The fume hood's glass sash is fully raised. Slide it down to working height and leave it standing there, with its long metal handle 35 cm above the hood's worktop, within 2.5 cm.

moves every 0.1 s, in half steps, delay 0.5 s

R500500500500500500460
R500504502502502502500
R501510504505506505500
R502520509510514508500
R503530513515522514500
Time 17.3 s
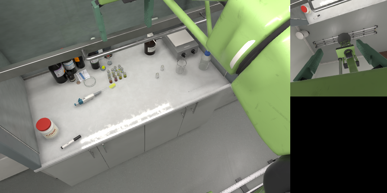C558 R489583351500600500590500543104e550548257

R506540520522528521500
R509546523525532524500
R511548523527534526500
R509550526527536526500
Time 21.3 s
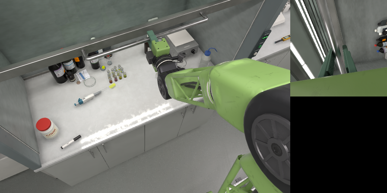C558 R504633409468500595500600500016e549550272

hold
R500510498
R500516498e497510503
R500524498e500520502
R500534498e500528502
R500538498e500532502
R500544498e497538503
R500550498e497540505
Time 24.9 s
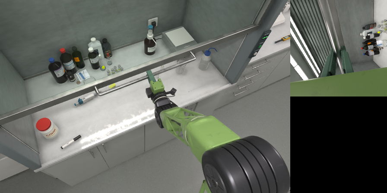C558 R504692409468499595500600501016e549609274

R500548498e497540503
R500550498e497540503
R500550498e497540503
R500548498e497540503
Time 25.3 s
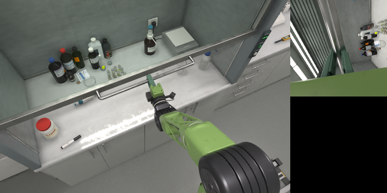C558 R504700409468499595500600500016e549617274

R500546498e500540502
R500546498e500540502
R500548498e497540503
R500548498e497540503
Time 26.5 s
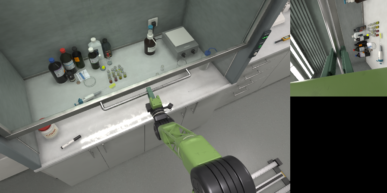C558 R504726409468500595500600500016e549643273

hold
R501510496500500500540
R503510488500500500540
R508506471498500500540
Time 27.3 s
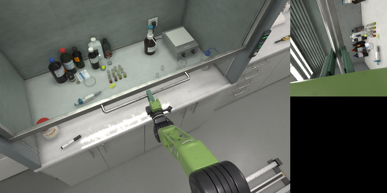C558 R504731408468499595500600500023e549648272

R528500420496500499500
R520500437
R513500458
R506502481498500498500
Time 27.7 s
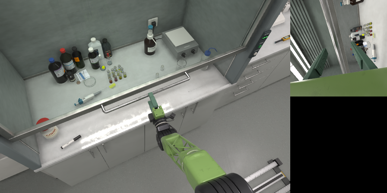C558 R509731394468501595500600499084e554646259

hold
hold
hold
hold
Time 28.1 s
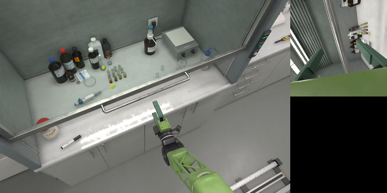C558 R513731380468502595500600498104e559645245

hold
hold
hold
hold
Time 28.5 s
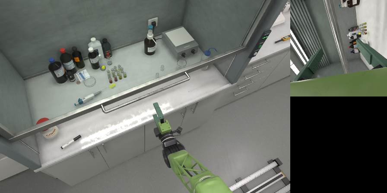C558 R514731379468503595501600497104e559645243

hold
hold
hold
hold
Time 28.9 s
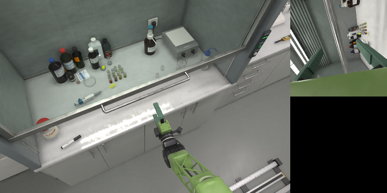C558 R514731379468503595501600497104e559645243

hold
hold
hold
hold
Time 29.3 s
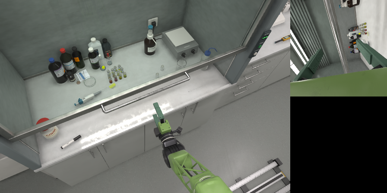C558 R514731379468503595501600497104e559645243

done
